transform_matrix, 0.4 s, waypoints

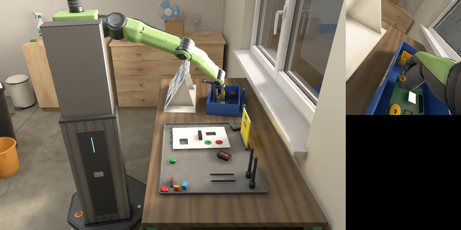R 172 -720 51, 5 0 -100, 90 -43 4, 19, tips 15 29 125, 23 64 124, 7 63 125, -10 43 56. Base. Camera -1334 -242 825, 86 -12 -49, -15 -99 -2
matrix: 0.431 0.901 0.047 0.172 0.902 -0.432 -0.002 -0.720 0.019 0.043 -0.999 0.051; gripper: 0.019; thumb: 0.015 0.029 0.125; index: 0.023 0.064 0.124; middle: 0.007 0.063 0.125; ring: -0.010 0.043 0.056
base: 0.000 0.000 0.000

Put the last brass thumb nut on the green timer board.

matrix: 0.431 0.901 0.037 0.173 0.902 -0.431 -0.008 -0.719 0.009 0.037 -0.999 0.050; gripper: 0.021; thumb: 0.015 0.028 0.125; index: 0.023 0.066 0.124; middle: 0.007 0.065 0.125; ring: -0.010 0.042 0.056
